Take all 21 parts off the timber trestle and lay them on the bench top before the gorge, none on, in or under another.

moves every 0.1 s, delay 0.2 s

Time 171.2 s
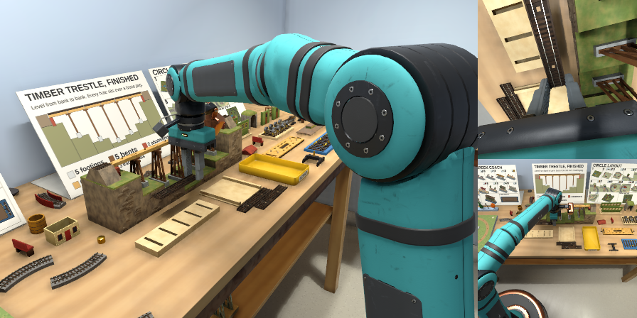C522 R471596452500600500415500553026

R501523499
R501513499
R501505499
hold
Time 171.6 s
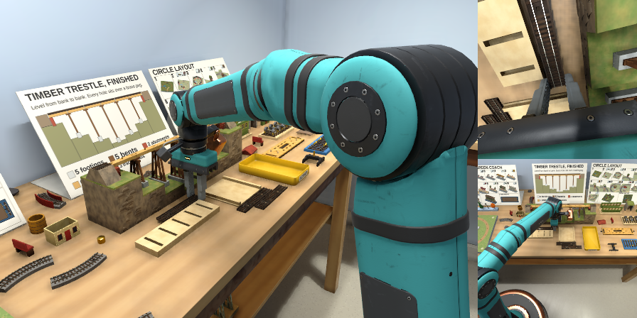C522 R472608452500600500415500553026

hold
hold
R501499499500500501515
R501499499500500501509
hold
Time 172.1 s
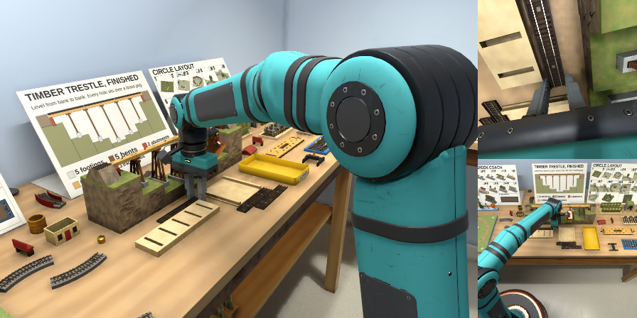C522 R472609452500600500415500553026

hold
R501497499
R501490499
R501479499
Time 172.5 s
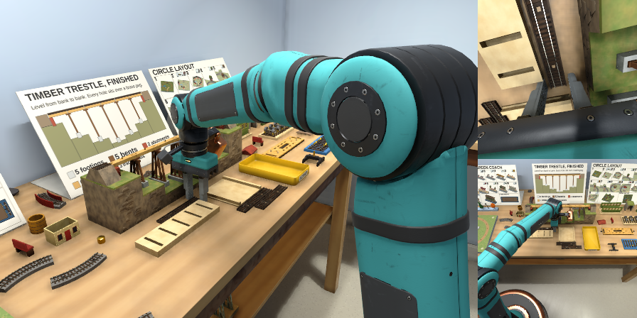C522 R472609452499600500415500553035

R500462499
R497448498
R490439495
R481439492500500500488
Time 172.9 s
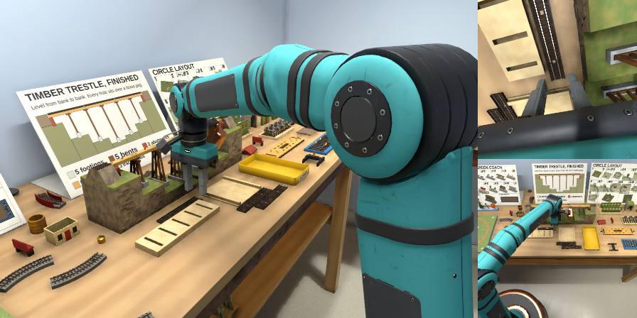C522 R472601452499600500415499553035

R470445488
R461452485
R452461481
R447468479500500500500
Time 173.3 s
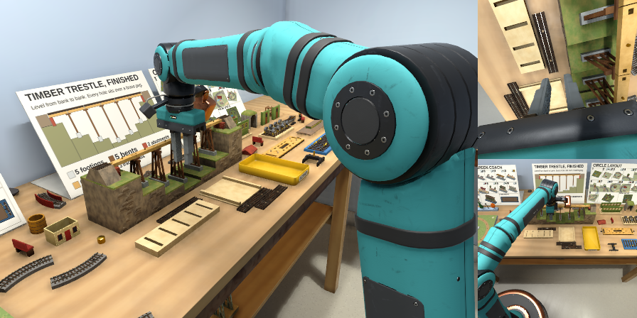C522 R464580449499600500415499553023

R445475478
R447481480
R456489483
R467499487
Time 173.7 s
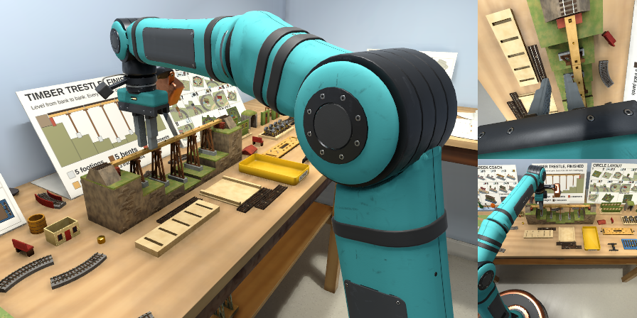C522 R445568441500600501415500553023

R482513492
R493522495
R500523498
R501516499
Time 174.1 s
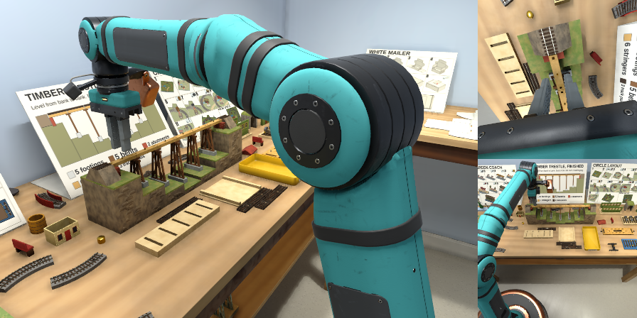C522 R433570437500600500415500553023

R501508499
hold
hold
hold
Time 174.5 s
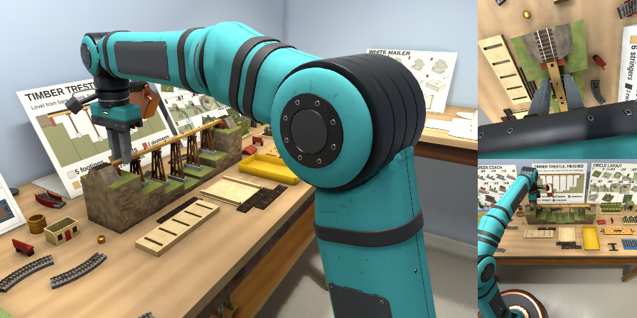C522 R433576437500600500415500553023

R501498500500500500486
hold
hold
hold
hold
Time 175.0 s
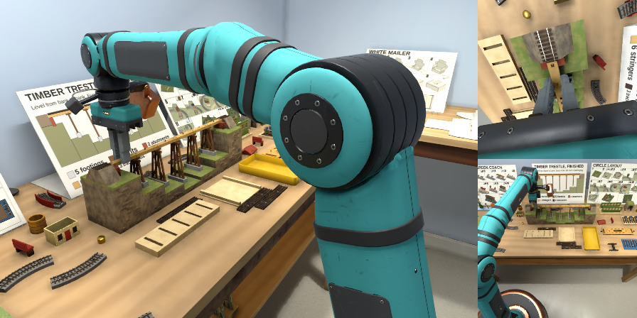C522 R433576437500600500415500553013

R501494499
R501490499
R501487499
R501489499
R501492499
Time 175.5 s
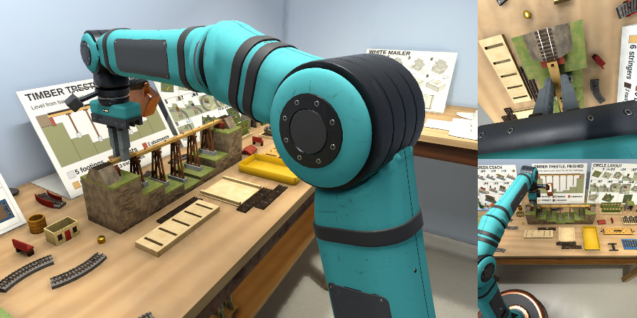C522 R433575437500600500415500553013

hold
hold
hold
R503492497
R507487494
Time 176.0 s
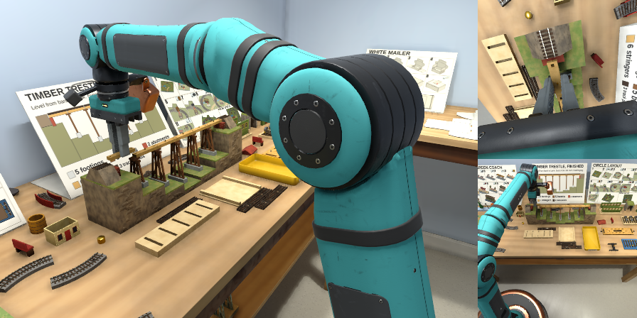C522 R433572437500600500415500553013

R519488484
R531496474
R541506466
R545514462
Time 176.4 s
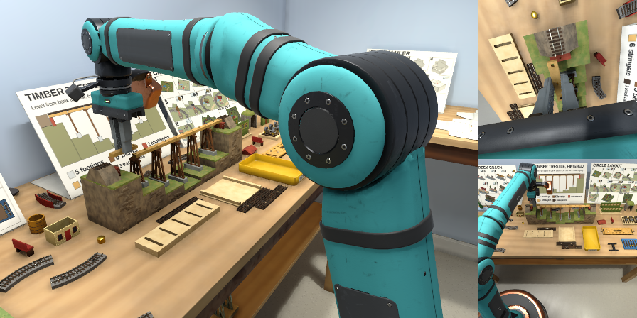C522 R437569434500600500415500553013

R547520461
R547523461
R546524461
R545526461
